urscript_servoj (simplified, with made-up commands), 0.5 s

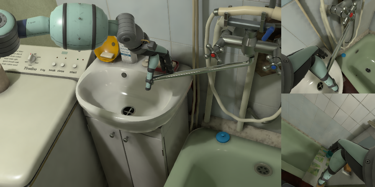R joints 140 18 -100 124 -84 79 -75, 384 17 1223, 0 0 -100, 100 0 0, 96, tips 15 -12 123, 21 106 124, 4 106 125, -13 107 122. L joints 41 100 -60 66 89 -54 56, 336 827 1009, 10 -21 -97, -17 -97 19, 96, tips 15 12 123, 21 -106 124, 4 -106 125, -13 -107 122. Torso joints 456. Camera 740 98 1740, -40 61 -69, 88 45 -12
right: servoj([2.4358, 0.3086, -1.7472, 2.1643, -1.4682, 1.3712, -1.3146])
right: rq_move(0)
right: set_thumb([0.015, -0.012, 0.123])
right: set_index([0.021, 0.106, 0.124])
right: set_middle([0.004, 0.106, 0.125])
right: set_ring([-0.013, 0.107, 0.122])
left: servoj([0.7100, 1.7540, -1.0400, 1.1487, 1.5490, -0.9416, 0.9806])
left: rq_move(0)
left: set_thumb([0.015, 0.012, 0.123])
left: set_index([0.021, -0.106, 0.124])
left: set_middle([0.004, -0.106, 0.125])
left: set_ring([-0.013, -0.107, 0.122])
set_torso([0.456])

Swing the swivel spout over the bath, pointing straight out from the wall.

left: servoj([0.7001, 1.7742, -1.0301, 1.2639, 1.4867, -0.9559, 1.1122])
